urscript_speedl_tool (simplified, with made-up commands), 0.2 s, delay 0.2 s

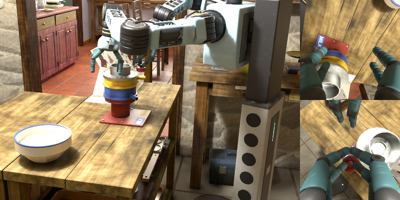R -37 361 1522, -43 84 -32, -60 0 80, 0, tips 18 -7 131, 19 6 130, -19 13 131, -19 -13 131. L -166 377 1445, -12 99 -2, -97 -12 -19, 91, tips 19 53 131, 19 -54 131, -19 -53 131, -19 53 131. Base. Camera 631, 1 33 94, 100 -2 0

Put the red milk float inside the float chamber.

right: speedl(in_tool([0.040, 0.149, 0.029, -0.02, 0.00, 0.06]), a=5)
right: rq_move(255)
right: set_thumb([0.000, 0.000, 0.000])
right: set_index([0.000, 0.000, 0.000])
right: set_middle([0.000, 0.000, 0.000])
right: set_ring([0.000, 0.000, 0.000])
left: speedl(in_tool([0.231, 0.062, 0.141, -0.28, -0.10, 0.43]), a=5)
left: rq_move(49)
left: set_thumb([0.000, 0.000, 0.000])
left: set_index([0.000, 0.000, 0.000])
left: set_middle([0.000, 0.000, 0.000])
left: set_ring([0.000, 0.000, 0.000])
set_base([0.000, 0.000, 0.00])
